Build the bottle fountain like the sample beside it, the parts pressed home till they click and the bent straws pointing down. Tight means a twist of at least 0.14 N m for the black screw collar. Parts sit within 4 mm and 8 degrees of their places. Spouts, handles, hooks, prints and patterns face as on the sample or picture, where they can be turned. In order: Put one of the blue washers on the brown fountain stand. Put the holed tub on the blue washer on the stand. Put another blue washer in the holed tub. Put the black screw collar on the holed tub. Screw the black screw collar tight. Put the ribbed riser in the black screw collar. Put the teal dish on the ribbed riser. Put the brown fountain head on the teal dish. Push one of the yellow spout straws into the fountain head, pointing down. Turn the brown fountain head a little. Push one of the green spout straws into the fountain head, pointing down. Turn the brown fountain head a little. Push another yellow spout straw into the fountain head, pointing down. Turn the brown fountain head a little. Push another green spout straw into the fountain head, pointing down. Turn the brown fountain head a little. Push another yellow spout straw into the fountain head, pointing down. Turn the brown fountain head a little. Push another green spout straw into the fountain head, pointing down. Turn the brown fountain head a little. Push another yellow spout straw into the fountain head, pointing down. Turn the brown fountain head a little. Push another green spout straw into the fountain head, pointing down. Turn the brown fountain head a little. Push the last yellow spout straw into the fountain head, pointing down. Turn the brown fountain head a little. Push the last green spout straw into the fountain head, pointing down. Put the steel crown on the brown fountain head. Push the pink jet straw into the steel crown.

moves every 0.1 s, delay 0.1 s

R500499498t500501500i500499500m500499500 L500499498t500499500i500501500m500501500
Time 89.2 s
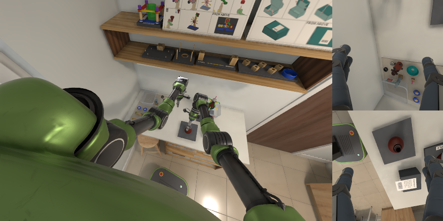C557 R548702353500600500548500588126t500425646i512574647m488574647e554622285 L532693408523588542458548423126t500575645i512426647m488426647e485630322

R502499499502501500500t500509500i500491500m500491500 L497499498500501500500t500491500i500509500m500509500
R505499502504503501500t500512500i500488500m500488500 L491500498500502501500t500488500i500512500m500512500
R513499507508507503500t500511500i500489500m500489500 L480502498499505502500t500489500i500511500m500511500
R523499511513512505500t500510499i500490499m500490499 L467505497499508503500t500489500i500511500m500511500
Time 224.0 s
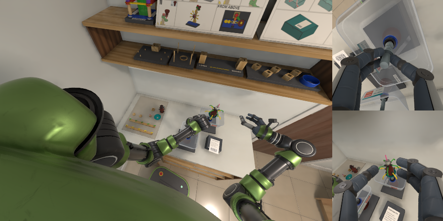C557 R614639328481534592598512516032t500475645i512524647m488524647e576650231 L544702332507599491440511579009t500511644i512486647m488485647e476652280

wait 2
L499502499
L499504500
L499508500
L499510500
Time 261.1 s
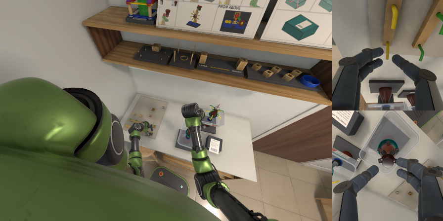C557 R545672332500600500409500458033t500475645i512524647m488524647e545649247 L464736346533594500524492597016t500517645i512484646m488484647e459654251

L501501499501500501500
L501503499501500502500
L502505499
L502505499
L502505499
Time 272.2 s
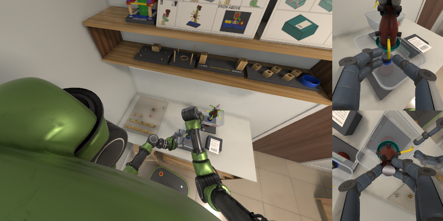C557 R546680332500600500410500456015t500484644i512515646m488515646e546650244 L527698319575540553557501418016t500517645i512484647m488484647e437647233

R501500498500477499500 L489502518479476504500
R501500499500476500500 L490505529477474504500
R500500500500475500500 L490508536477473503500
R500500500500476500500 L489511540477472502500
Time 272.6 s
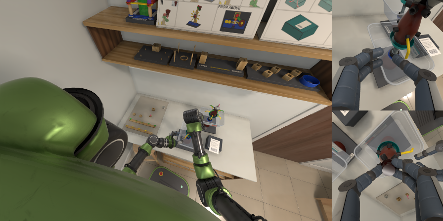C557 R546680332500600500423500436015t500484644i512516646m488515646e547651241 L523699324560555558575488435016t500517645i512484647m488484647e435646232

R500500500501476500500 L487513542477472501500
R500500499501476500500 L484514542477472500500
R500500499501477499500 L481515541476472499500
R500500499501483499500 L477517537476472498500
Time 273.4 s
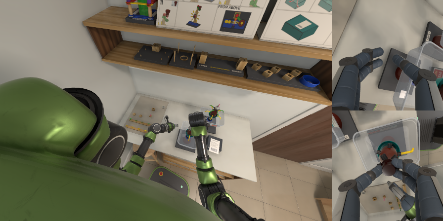C557 R545680332500600500455500411015t500484644i512516646m488515646e549653236 L510710350526585545595469503016t500517645i512484647m488484647e446652245

L458522521478472495500
L454522519478471494500
L452521517479471494500
L450521515479471493500
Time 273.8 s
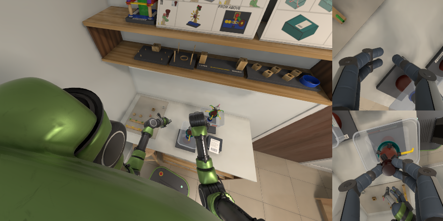C557 R545680332500600500456500410015t500484644i512516646m488515646e549653236 L496718357520593529586469540016t500517645i512484647m488484647e452654251

L450520514480471493500
Rt500520492i500481492 L451520513480470493500
L454520511481470492500
L461519509481471492500
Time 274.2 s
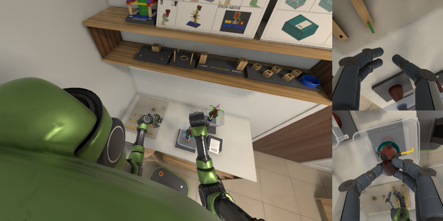C557 R545680332500600500456500410015t500484644i512516646m488515646e549653236 L480725362522597513565476572016t500517645i512484647m488484647e455655258

L470519506482474491500
L481518504485478492500
L490517503489483494500
L497514501493489496500
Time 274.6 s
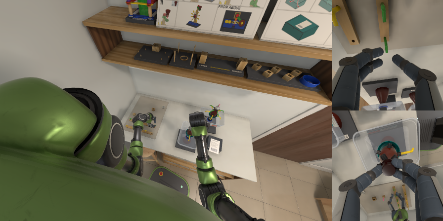C557 R545680332500600500456500410015t500484645i512515646m488515646e549653236 L469732364529596501538487592016t500517645i512484647m488484647e455655266

L500510500
hold
hold
L501500499
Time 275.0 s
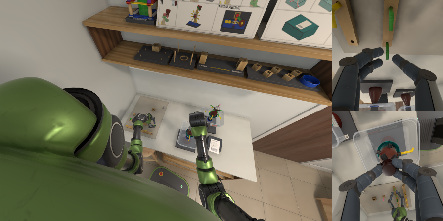C557 R545680332500600500456500410015t500484645i512515646m488515646e549653235 L469736365533594498529492595016t500517645i512484647m488484647e455655268

hold
hold
L502503499499498500500
L504506498499497500500
L504508498500497500500
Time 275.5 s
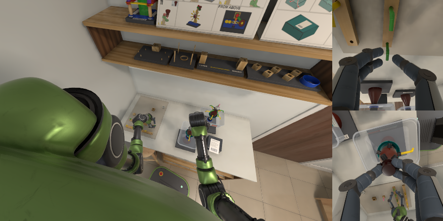C557 R545680332500600500456500410015t500484645i512515646m488515646e549653236 L469737365533594498528493596016t500517645i512484647m488484647e455655268

L504507498500498500500
hold
hold
hold
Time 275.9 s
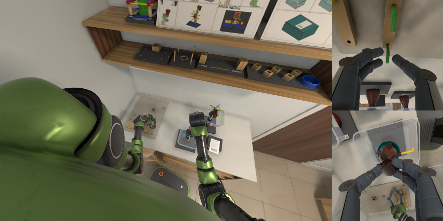C557 R545680332500600500456500410015t500484645i512515646m488515646e549653236 L470739364533594498526493596016t500517645i512484647m488484647e455655268

Lt500496500i500504500m500504500
Lt500495500i500505500m500505500
Lm500505500
Lt500495500i500505500m500505500
Lt500495500i500505500m500505500
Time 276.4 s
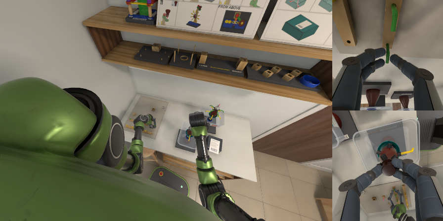C557 R545680332500600500456500410015t500484645i512515646m488515646e549653236 L470739364533594498526493596007t500513645i512488647m488489647e455655269

Lt500495500i500505500m500505500
Lt500501500i500501500m500503500
Lt500497498i500503498m500502498
Lt500493496i500505497m500504497
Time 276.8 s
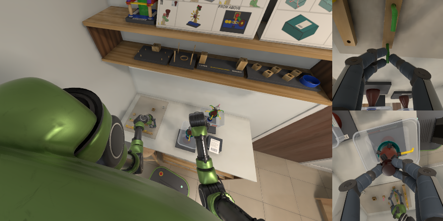C557 R545680332500600500456500410015t500484645i512515646m488515646e549653236 L470739364533594498526493596003t500511646i512491647m488491647e455655269

Lt500490495i500506497m500505497
Lm500506498
Lt500492497
Li500506498
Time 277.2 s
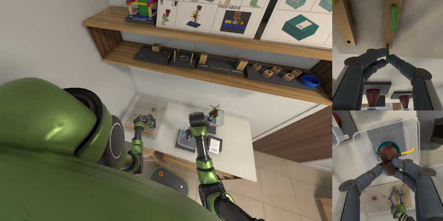C557 R545680332500600500456500410015t500484645i512515646m488515646e549653236 L470739364533594498526493596001t500509644i512491646m488492646e455655269

hold
hold
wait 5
Rt500511496i500489496m500490497 L500496499
Rt500501500i500499500m500499500 L500493499
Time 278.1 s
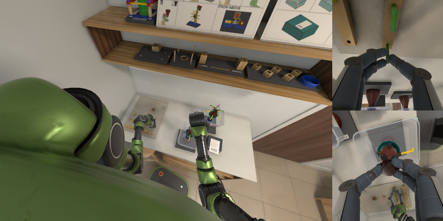C557 R545680332500600500456500410015t500484645i512515646m488515646e549653236 L470739364533594498526493596001t500509645i512491647m488492647e455655269

Rt500499500i500501500m500501500 L500489499
R500500499500501500500t500497500i500503500m500503500 L501486499
R501499499500507500500t500497500i500503500m500503500 L501484498
R501499499500515500500t500496500i500504500m500504500 L502482498502502501500
